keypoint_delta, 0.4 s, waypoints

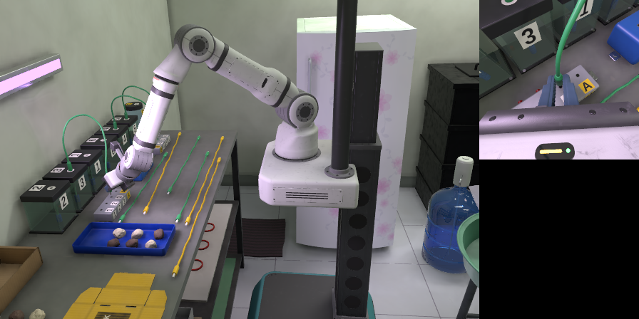R -461 647 1271, -61 64 47, 61 0 80, 11. Base. Camera 1518, -2 41 91, 100 5 0

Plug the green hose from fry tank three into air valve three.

R500511501507502507493502489 B500500500
